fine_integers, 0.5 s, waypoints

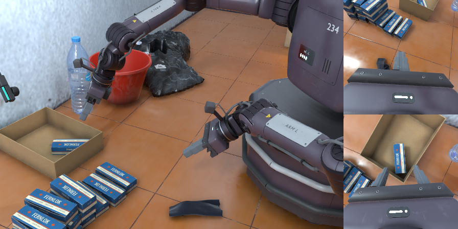R 684 -388 162, 45 -13 -89, -30 -95 -1, 66. L 445 -74 159, 64 -37 -67, -50 -87 0, 0. Camera 814 699 798, -32 -79 -52, -93 35 4
68388,-38850,16175,29566,-4598,7299,6624,44459,-7449,15928,26045,-6877,11535,0

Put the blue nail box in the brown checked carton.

done
